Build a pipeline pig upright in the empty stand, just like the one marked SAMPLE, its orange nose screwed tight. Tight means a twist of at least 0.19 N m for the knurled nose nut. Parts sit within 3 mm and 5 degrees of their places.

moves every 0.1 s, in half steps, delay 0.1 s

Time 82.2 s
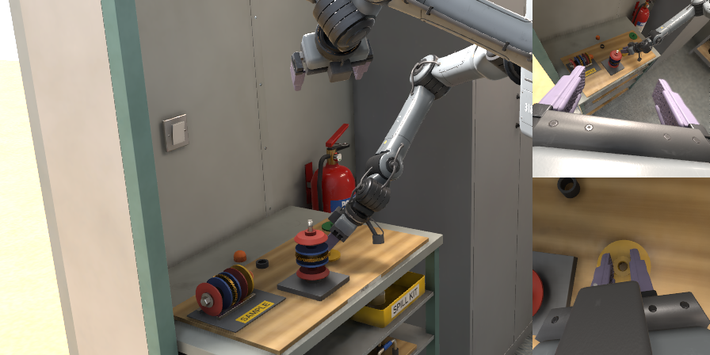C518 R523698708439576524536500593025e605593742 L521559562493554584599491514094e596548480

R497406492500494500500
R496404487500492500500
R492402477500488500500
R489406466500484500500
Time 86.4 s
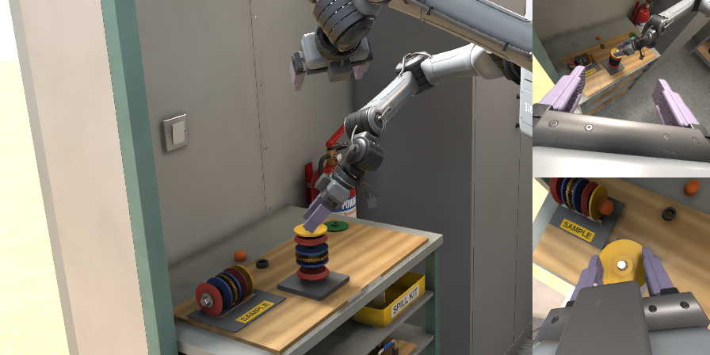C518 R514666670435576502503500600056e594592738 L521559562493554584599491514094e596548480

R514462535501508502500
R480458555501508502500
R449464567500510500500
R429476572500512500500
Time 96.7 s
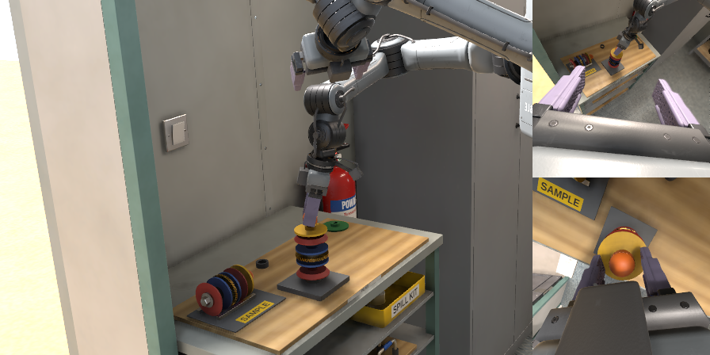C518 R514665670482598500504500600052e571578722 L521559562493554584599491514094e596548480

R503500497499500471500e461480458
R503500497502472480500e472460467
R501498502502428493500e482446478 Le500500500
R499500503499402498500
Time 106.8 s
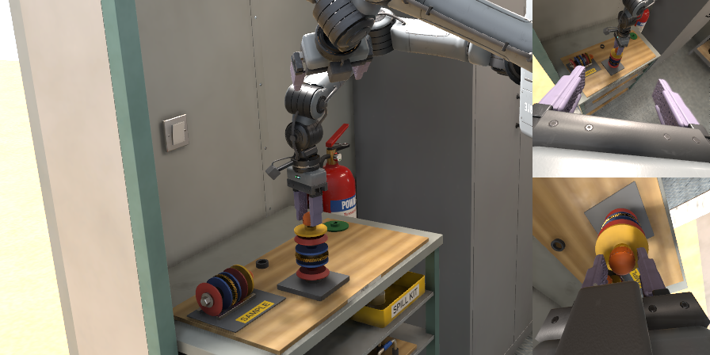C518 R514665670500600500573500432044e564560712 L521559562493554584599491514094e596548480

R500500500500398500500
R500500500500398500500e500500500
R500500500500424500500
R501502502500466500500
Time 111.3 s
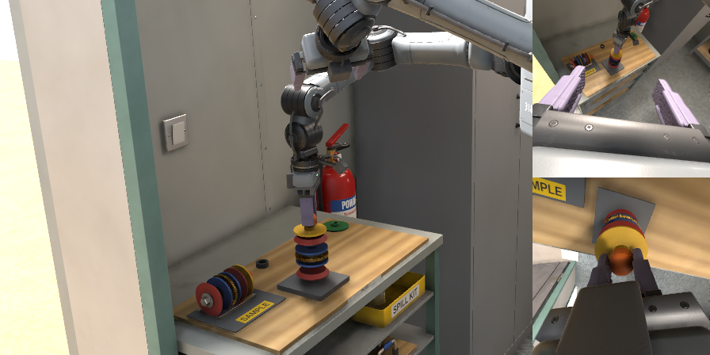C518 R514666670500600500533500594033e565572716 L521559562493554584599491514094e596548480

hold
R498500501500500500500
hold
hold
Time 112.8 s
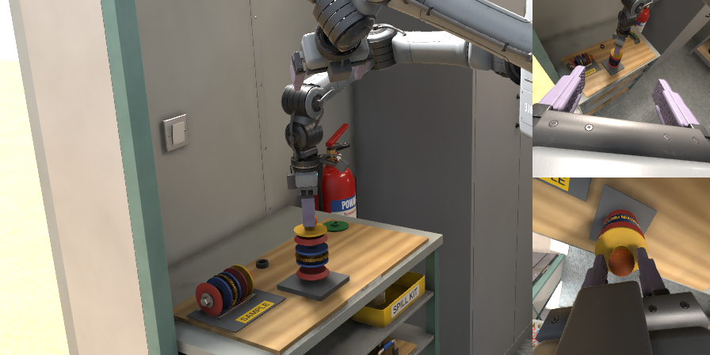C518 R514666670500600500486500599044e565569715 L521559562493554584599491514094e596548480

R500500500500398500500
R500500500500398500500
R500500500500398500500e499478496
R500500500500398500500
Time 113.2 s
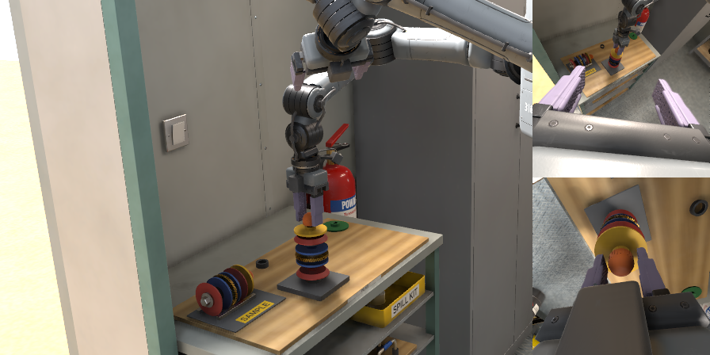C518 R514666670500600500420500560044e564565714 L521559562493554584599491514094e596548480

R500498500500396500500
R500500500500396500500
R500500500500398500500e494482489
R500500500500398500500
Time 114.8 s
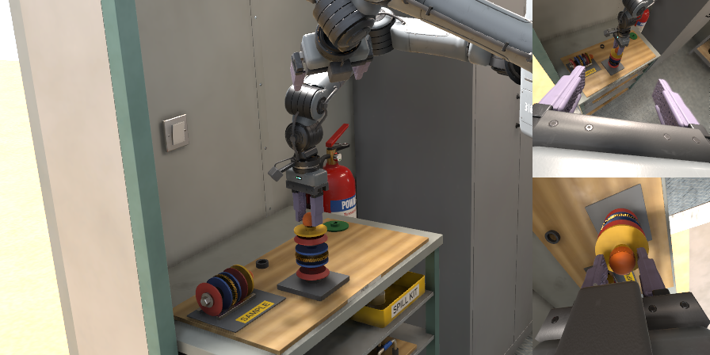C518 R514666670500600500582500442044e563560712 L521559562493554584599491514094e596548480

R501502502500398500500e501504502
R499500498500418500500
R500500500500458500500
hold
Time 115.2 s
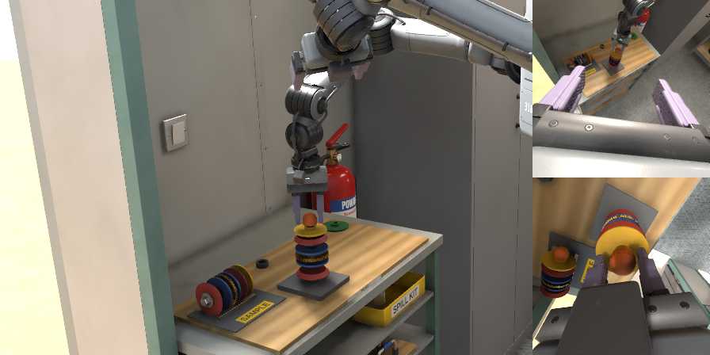C518 R514666670500600500600500505044e564560712 L521559562493554584599491514094e596548480

hold
hold
R500500500500500500493
hold
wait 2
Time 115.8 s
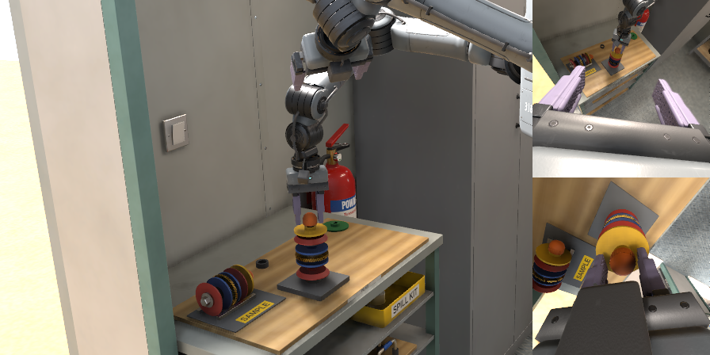C518 R514666670500600500600500507044e564560712 L521559562493554584599491514094e596548480

R500500500500500500493
R500500500500500500493
R500500500500500500493
hold
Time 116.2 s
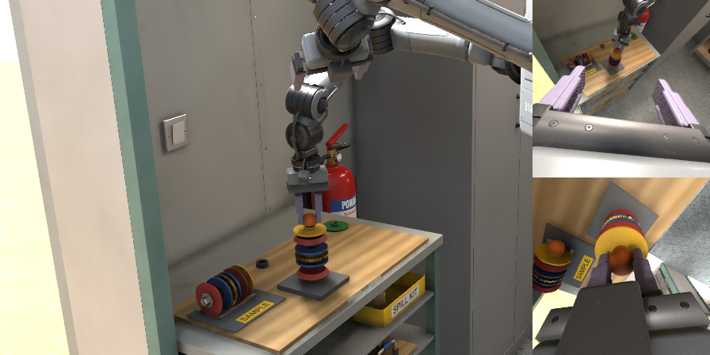C518 R514666670500600500600500507033e564560712 L521559562493554584599491514094e596548480

R500500500500520500500
R500500500500562500500
R500500500500592500500
R500500500500602500500
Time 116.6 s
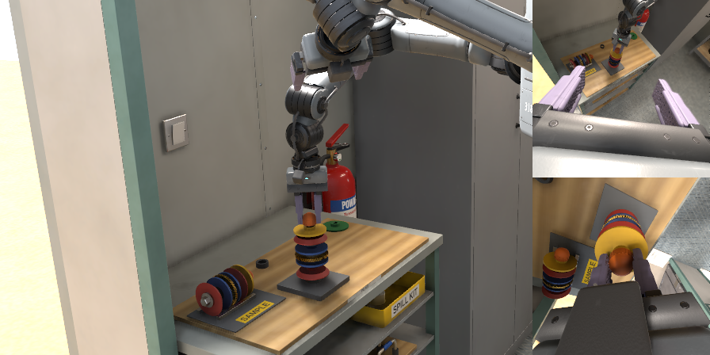C518 R514666670500600500597500476032e564563713 L521559562493554584599491514094e596548480

R499500498500604500500
R497500499498602501500
R498500501498602501500
R498500501498604501500e504510505
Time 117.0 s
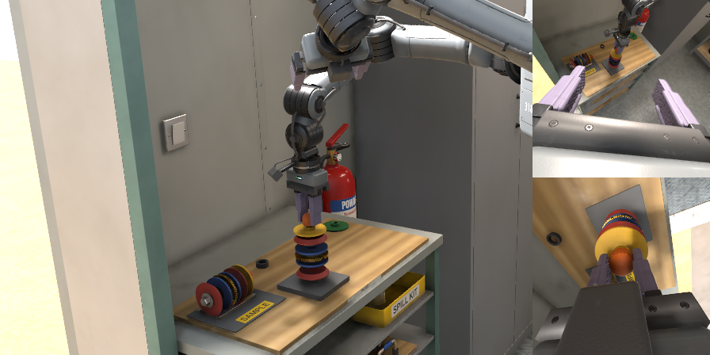C518 R514666670500600500551500414032e565567714 L521559562493554584599491514094e596548480

R499500498500604500500
R499500498501604502500
R499500498499602503500
R498500501499602503500e503504503 Le500502500
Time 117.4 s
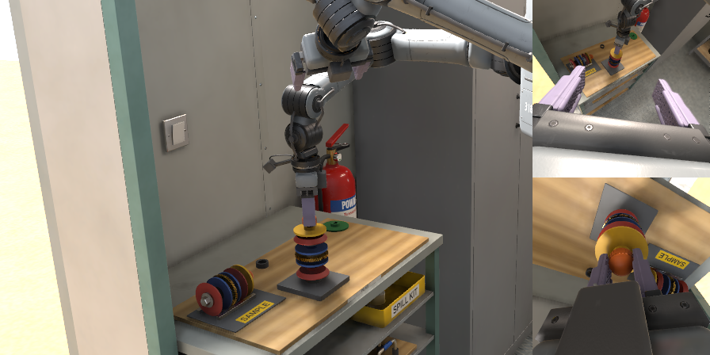C518 R515666670501600501474501403032e565570715 L521559562493554584599491514094e596548480

R497500499499602503500e503494501
R497500499501604502500
R497500499501604502500e501500502 Le500502500
R498500501499604503500e503496503 Le500504500
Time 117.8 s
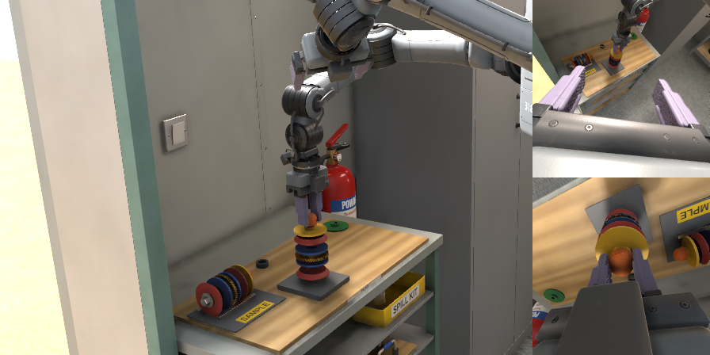C518 R515666670501600501413501450032e565570715 L521559562493554584599491514094e596548480

R498500501499604503500
R498500501501602502500e501502504
R498500501501602502500e501496502
R498500501501604502500
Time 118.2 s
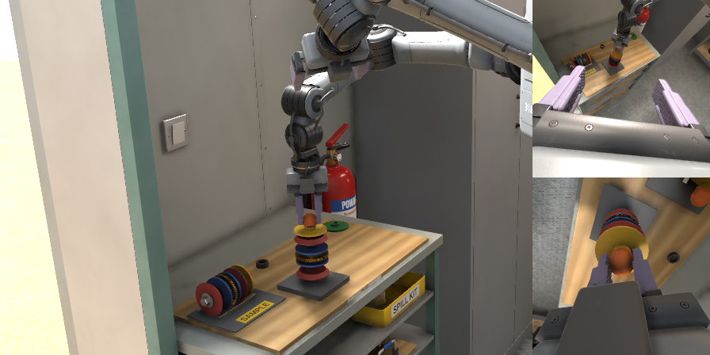C518 R515666670501600500404501526032e565570715 L521559562493554584599491514094e596548480

R498500501501604502500e501498502 Le500498500
R498500501501604502500e500492500 Le500500500
R498500501501604502500
R498500501503602501500e498502501
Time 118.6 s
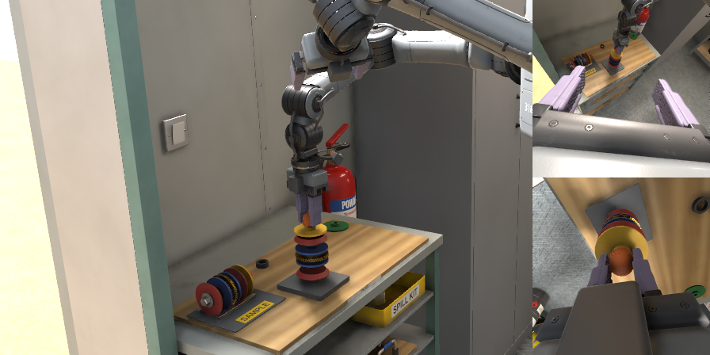C518 R515666670501600499451501587032e565571715 L521559562493554584599491514094e596548480

R498500501503602501500e499494496
R498500501503604501500
R499500503501584502500
R499500503501542502500
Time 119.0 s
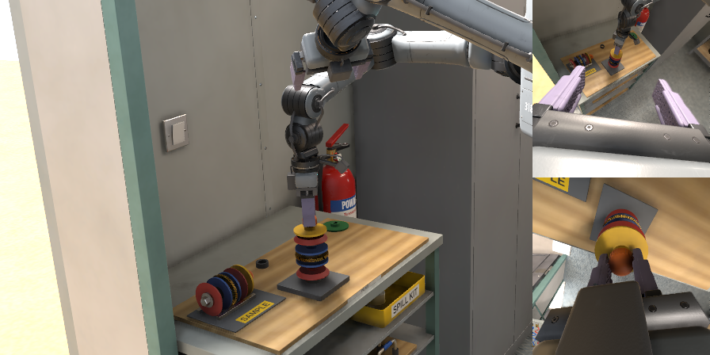C518 R514666670500600500526500597032e565571716 L521559562493554584599491515094e596548480

hold
hold
R500500500502500499512
hold
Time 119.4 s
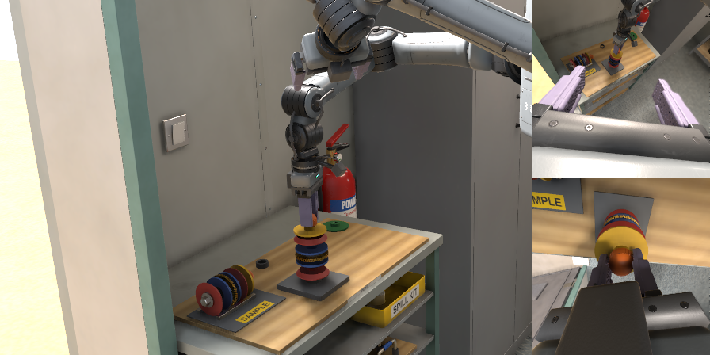C518 R514666670500600499536501593032e565572716 L521559562493554584599491514094e596548480

hold
hold
hold
hold
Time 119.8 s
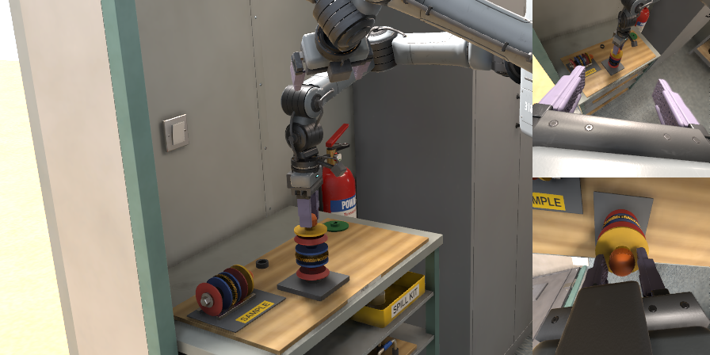C518 R514666670500600500536500593044e565572716 L521559562493554584599491514094e596548480

R500500500500494500500
R500500500500460500500
R500500500500420500500e497484497
R500500500500402500500
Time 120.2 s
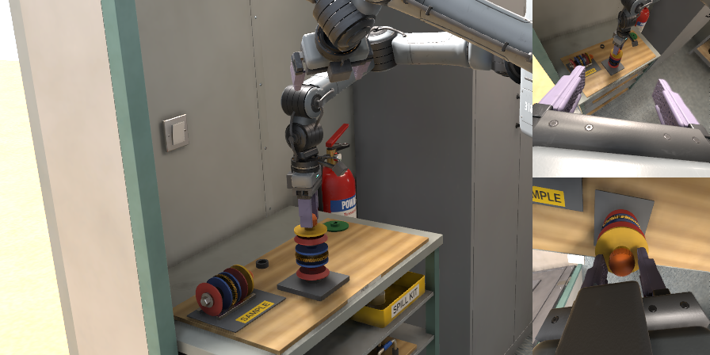C518 R514666670500600500515500599044e565570715 L521559562493554584599491514094e596548480

R500500500500398500500
R500500500500398500500e497482499
R500500500500398500500
R497498499500398500500
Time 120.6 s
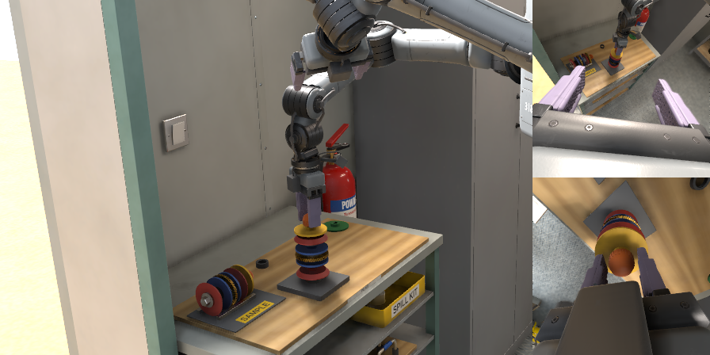C518 R514666670500600500441500581044e564567714 L521559562493554584599491514094e596548480

R500500500500398500500e499480496
R500500500500398500500
R501500502500398500500
R500500500500398500500
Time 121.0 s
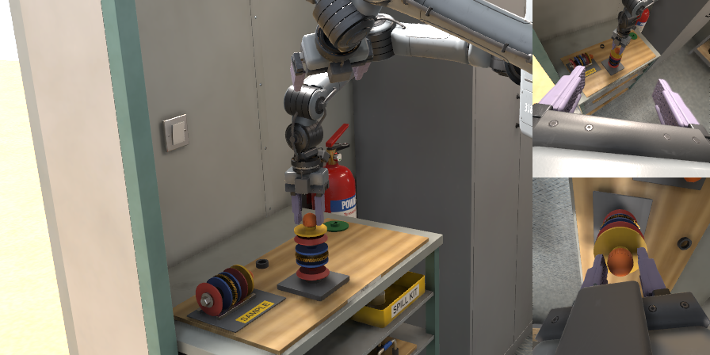C518 R514666670500600500401500516044e564563713 L521559562493554584599491514094e596548480

R500500500500398500500e497476492
R500500500500398500500e499488496
R500498500500398500500
R502502499500398500500e501502502
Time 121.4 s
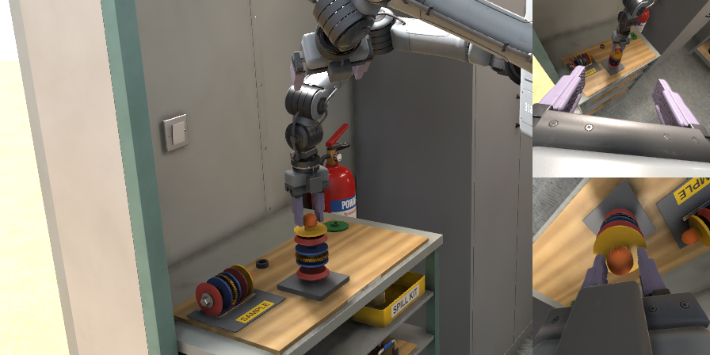C518 R514666670500600500419500441044e564560712 L521559562493554584599491514094e596548480

R499500498500398500500e501504502
R501500502500398500500
R500498500500398500500e500502500
R500500500500398500500
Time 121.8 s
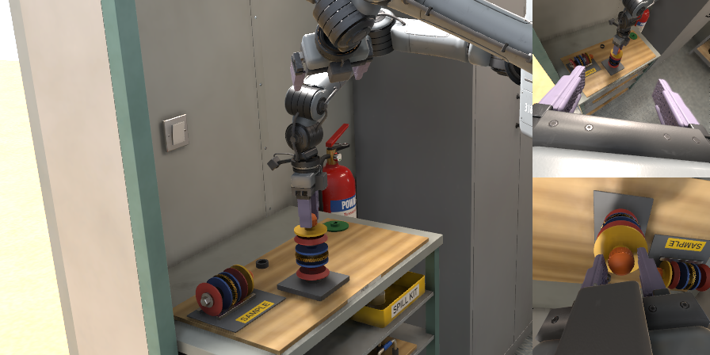C518 R514666670500600500485500401044e564561712 L521559562493554584599491514094e596548480

R500502500500398500500e501502502
R499500498500398500500
R500500500500398500500e501502502
R498498501500398500500
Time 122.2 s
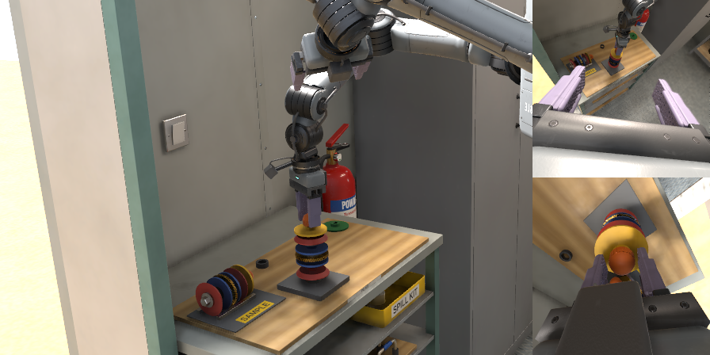C518 R514666670500600500559500419044e563561712 L521559562493554584599491514094e596548480

R501500502500398500500
R499500498500398500500e500500500
R500500500500404500500
R501500502500438500500
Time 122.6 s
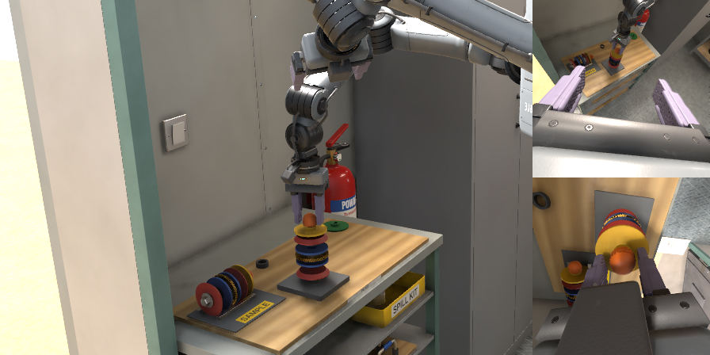C518 R514666670500600500599500484044e563560712 L521559562493554584599491514094e596548480

R500500500500476500500
hold
hold
R500500500500500500493
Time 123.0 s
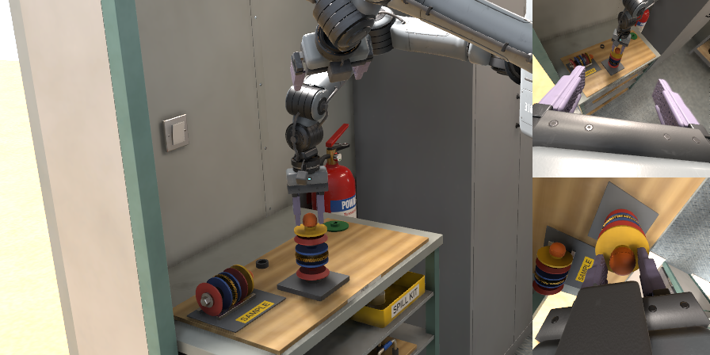C518 R514666670500600500600500503044e563560712 L521559562493554584599491514094e596548480

hold
hold
hold
R500500500500500500493
hold
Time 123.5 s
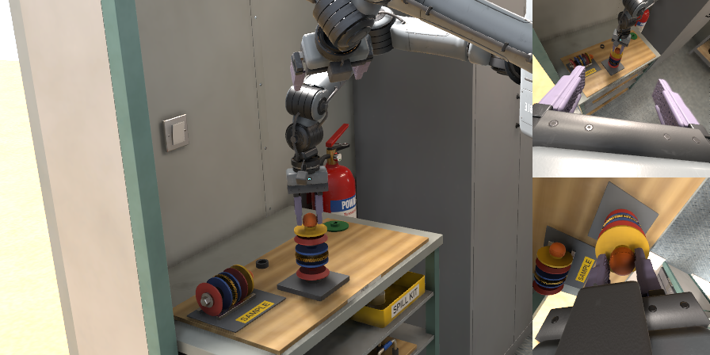C518 R514666670500600500600500503033e563560711 L521559562493554584599491514094e596548480

R500500500500502500493
hold
R500500500500504500500
R498500501500538500500
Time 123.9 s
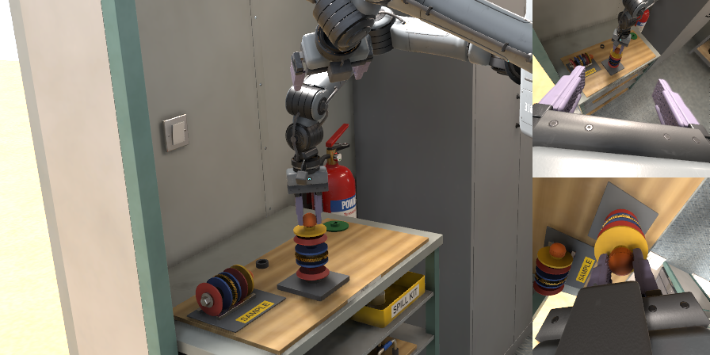C518 R514666670500600500600500502033e563560712 L521559562493554584599491514094e596548480

R498500501500580500500
R500500500500598500500
R500500500500602500500
R500500500500602500500
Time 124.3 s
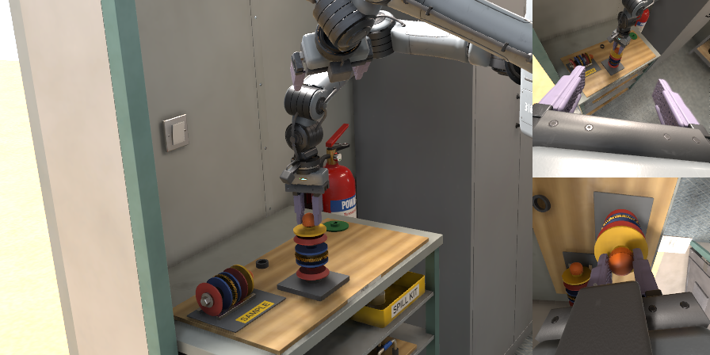C518 R514666670500600500584500446033e564564713 L521559562493554584599491514094e596548480

R500500500500602500500
R500500500498602501500
R500500500498602501500
R497500499500602500500e501512502
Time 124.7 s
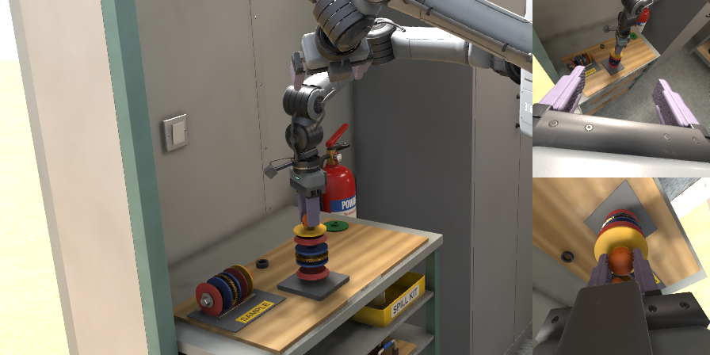C518 R515666670500600500521500402033e565568715 L521559562493554584599491514094e596548480

R497500499500604500500
R499500498501604502500
R500500500499602503500e504504505 Le500498500
R498500501499602503500e501492504
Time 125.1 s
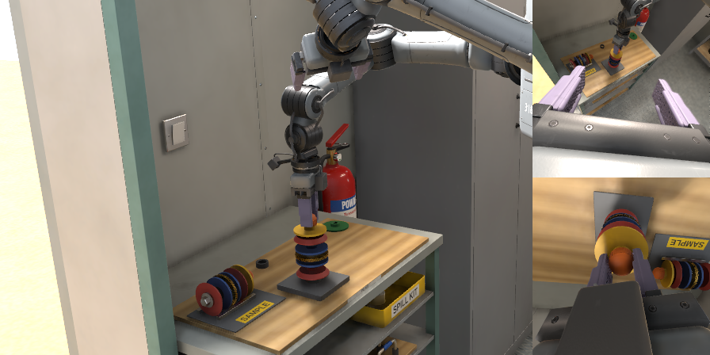C518 R515666670501600501445501416033e565570715 L521559562493554584599491514094e596548480

R497500499501602502500
R497500499501602502500e503504501
R498500501499602503500e503496503 Le497504503
R498500501499602503500
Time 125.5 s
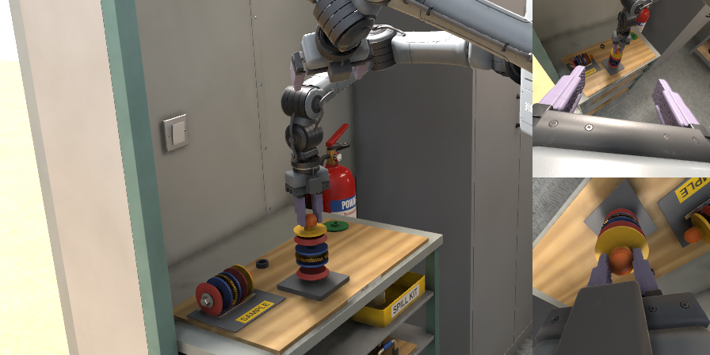C518 R515666670501600500402501479033e565570715 L521560562493554584599491514094e596549480

R497500499501604502500e501502502 Le498500501
R497500499501604502500e500496500 Le504494499
R498500501501602502500
R498500501501602502500e501500502
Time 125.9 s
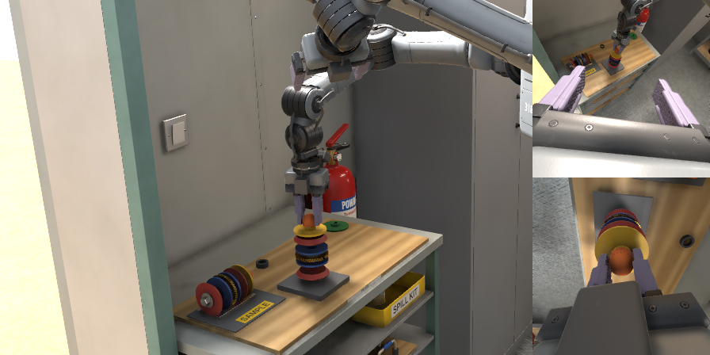C518 R515666670501600500416501555033e565571715 L521559562493554584599491514094e596548480

R498500501501602502500e500492500
R498500501501602502500
R498500501501602502500
R498500501501602502500
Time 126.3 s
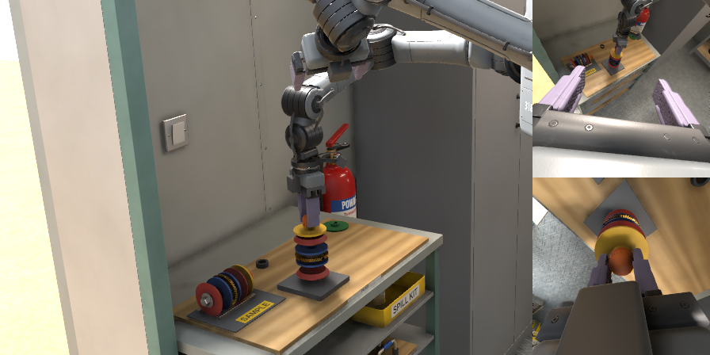C518 R515666670501600500479500598033e565572716 L521559562493554584599491515094e596548480

R498500501501598502500e501506502
R498500501500564500500
R498500501500522500500
hold
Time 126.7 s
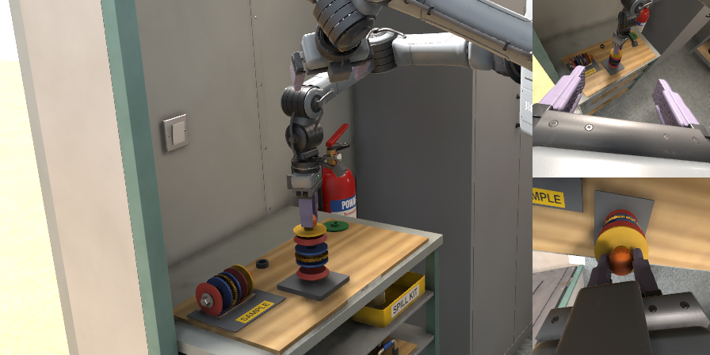C518 R514666670500600500536500593033e565573716 L521559562493554584599491514094e596548480

hold
R500500500500500500511
hold
hold
hold
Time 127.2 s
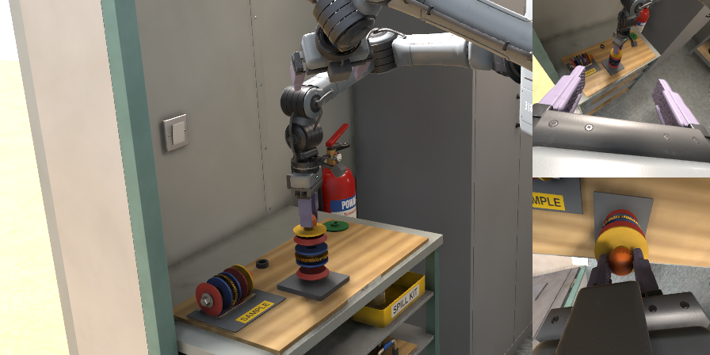C518 R514666670500600500536500593044e565573716 L521559562493554584599491514094e596548480

hold
hold
R500500500500480500500
R500500500500440500500
R500500500500410500500
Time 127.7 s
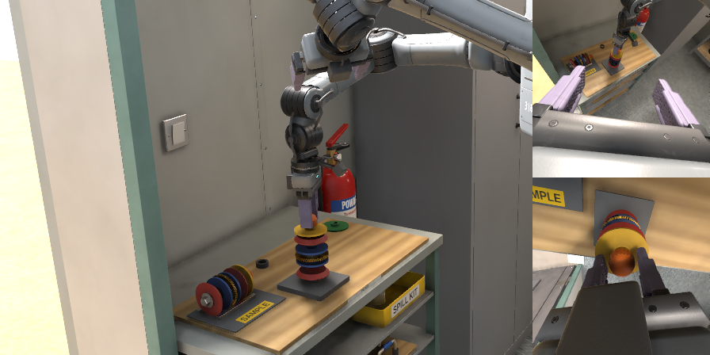C518 R514666670500600500516500599044e565572716 L521559562493554584599491514094e596548480

R500500500500400500500
R500500500500400500500e497484497
R500500500500400500500
R500498500500400500500
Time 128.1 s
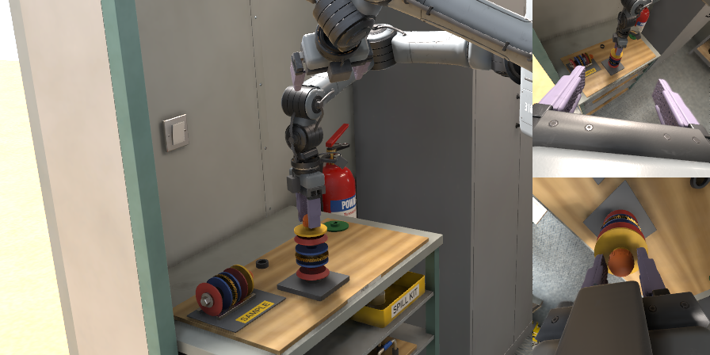C518 R514666670500600500443500582044e565570715 L521559562493554584599491514094e596548480

R500498500500400500500e497482499
R500500500500400500500
R499500498500398500500
R502502499500398500500e499480496
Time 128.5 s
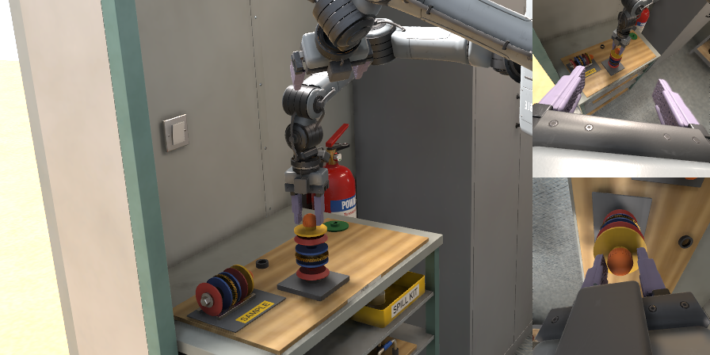C518 R514666670500600500402500518044e564566714 L521559562493554584599491514094e596548480

R500500500500400500500
R498498501500400500500
R500500500500400500500
R500500500500398500500e498478494
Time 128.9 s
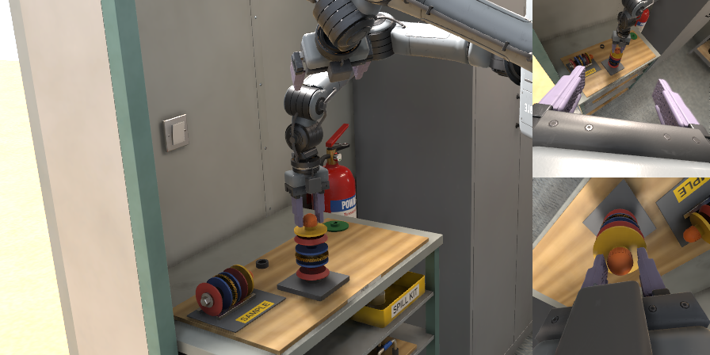C518 R514666670500600500417500444044e564563713 L521559562493554584599491514094e596548480

R500500500500400500500e499490498
R500500500500400500500
R503502501500400500500e500500500
R497498499500400500500e501504502
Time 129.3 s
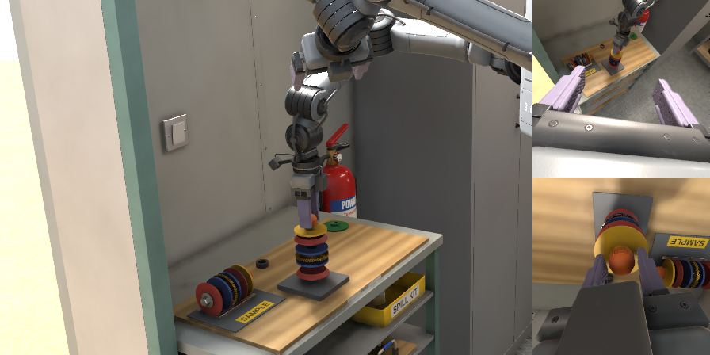C518 R514666670500600500480500402044e563561712 L521559562493554584599491514094e596548480

R500500500500400500500
R500500500500398500500e500502500
R498498501500398500500
R500502500500400500500
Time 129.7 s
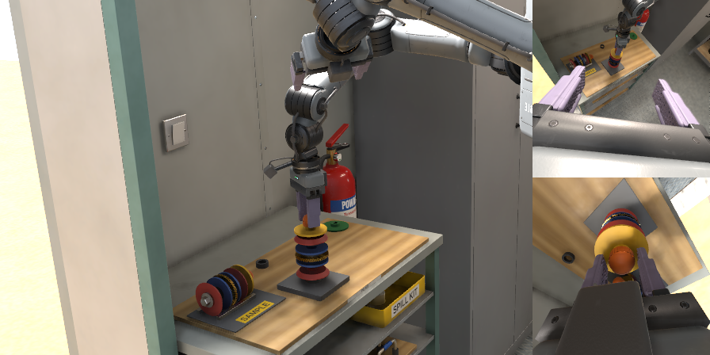C518 R514666670500600500554500416044e563561712 L521559562493554584599491514094e596548480

R500500500500400500500e501504502
R503500501500400500500
R501500502500400500500e500502500
R497498499500418500500
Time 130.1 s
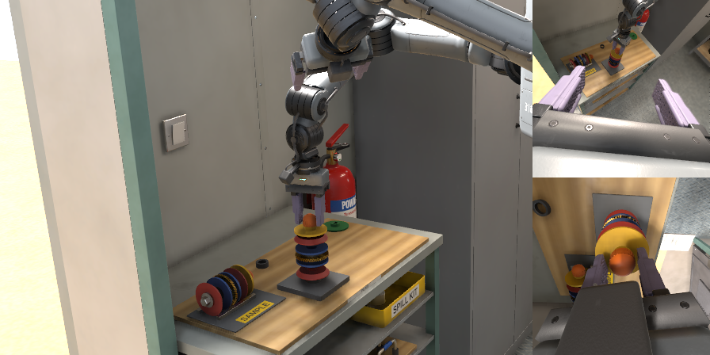C518 R514666670500600500597500477044e564561712 L521559562493554584599491514094e596548480

R500502500500458500500
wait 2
R500500500
R500500500500500500493
hold
